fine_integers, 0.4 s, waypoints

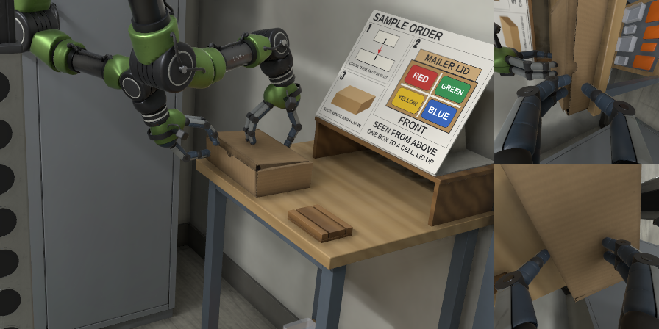R 537 -79 77, -23 0 -97, -94 23 23, 79, tips 0 -49 146, 12 45 147, -12 49 146. L 375 -65 80, 87 -8 -48, -48 1 -87, 17, tips 0 16 146, 12 -17 147, -12 -20 148. Base. Camera -434 -1483 706, 50 78 -38, 85 -52 7
53719,-7939,7747,18248,-23177,-2215,7904,0,-4914,14577,1151,4543,14657,-1152,4858,14646,37477,-6511,8011,-15431,16325,-9945,1710,0,1578,14583,1151,-1657,14717,-1151,-2028,14802,0,0,0

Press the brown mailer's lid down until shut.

53546,-7916,7100,18760,-23829,-1292,7674,0,-4810,14603,1152,4532,14652,-1152,4617,14685,34746,-2090,10631,-15433,16310,-9943,1409,0,1569,14587,1151,-1569,14691,-1151,-1514,14660,-6,6,3
